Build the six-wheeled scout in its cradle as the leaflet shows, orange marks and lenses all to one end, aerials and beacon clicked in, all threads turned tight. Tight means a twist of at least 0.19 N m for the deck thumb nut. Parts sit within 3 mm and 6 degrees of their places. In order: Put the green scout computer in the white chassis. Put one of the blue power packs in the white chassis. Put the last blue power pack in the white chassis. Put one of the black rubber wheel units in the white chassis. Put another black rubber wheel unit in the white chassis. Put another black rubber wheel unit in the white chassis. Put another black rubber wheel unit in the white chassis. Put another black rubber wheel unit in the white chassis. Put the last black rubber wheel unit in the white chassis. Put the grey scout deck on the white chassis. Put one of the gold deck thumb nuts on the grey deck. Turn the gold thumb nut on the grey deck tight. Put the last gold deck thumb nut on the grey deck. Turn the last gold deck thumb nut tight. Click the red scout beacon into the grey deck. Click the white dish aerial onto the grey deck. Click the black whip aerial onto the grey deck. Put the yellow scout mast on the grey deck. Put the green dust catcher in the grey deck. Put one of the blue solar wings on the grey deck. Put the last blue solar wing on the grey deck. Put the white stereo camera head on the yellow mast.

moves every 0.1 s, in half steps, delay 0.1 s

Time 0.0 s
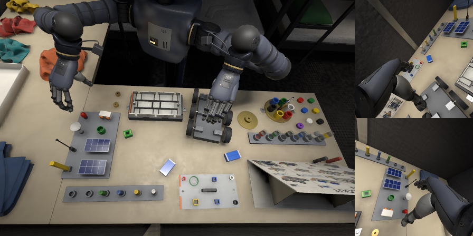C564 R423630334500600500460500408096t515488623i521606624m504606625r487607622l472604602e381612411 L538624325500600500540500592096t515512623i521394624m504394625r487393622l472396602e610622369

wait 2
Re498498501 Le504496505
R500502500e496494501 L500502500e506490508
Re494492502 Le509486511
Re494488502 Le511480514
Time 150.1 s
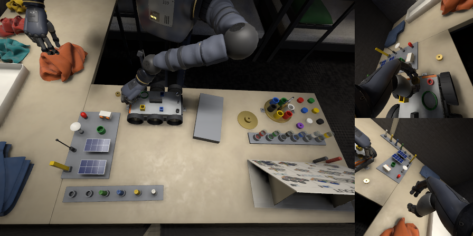C564 R387626389501600500501500400025t515527624i524567625m506567625r490540566l479539559e362598487 L461668357501600500596499527019t516469624i523435625m506435625r490458556l478458551e549575351

L498498501
Lt500490497i500504499
hold
Lt500494498i500502499m500502499
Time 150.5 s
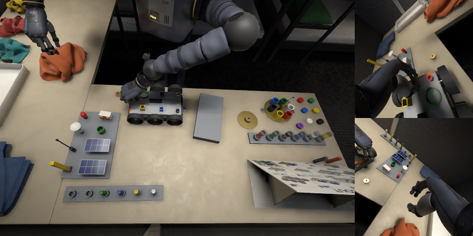C564 R387627389501600500501500400025t515527624i524567625m506567625r490540566l479539559e362598487 L460668357501600500599499517019t515470624i524436625m506436625r490457556l478458551e549573351

Lt500499500i499500500m500501500
L498500501500502500500t500501500i499499500m500499500e509512495
Lt500502500i500497500m500497500e512520493
L500502503500486500500t500503500i500496500m500496500e521540488
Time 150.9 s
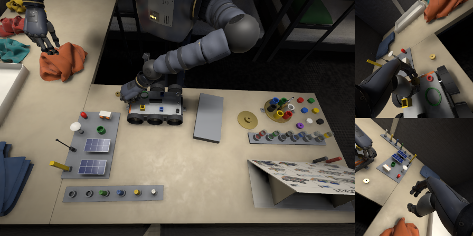C564 R387626389501600500501500400025t515527624i524567625m506567625r490540566l479539559e362598487 L460668357501600500599499516023t515472624i523434625m506435625r490457556l478458551e550575350

L501502502500452500500t500503500i500497500m500496500e523564484
L502500499500424500500m500498500
L500498497498410501500t500503500i500499500m500499500r500501502l500501503
L497498500497406500500m500499500r500502506e438522493
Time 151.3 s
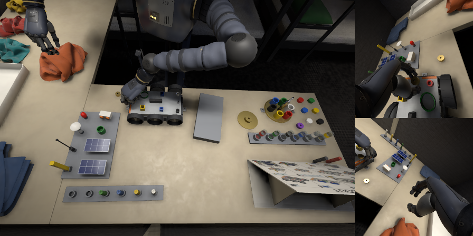C564 R387626389501600500501500400025t515527624i524567625m506567625r490540566l479539559e362598487 L460668357500600501579499561029t515475624i523431625m506431625r490457556l478459552e551587347

L497500503499402498500r500501504l501502506
L498500501499402498500i501499500e410514503
L500500500499402498500r500502504l500500503
L500500500499402498500l500500502e407506515
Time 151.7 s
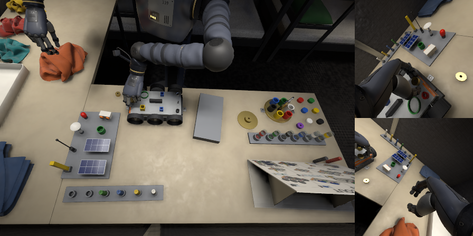C564 R386627389501600500501500400025t515527624i524567625m506567625r490540566l479539559e362598487 L460667357500600500527500596031t515476624i523430625m506430625r490459561l479461557e537590347

L501502502499402498500l500500502
L501500502499402498500t500496500i500502500m500503500r500499503e430518518
L500502503502404499500t500495500i500503500m500504500r500499502
L498500501502410499500i500503501m500504501e448508518
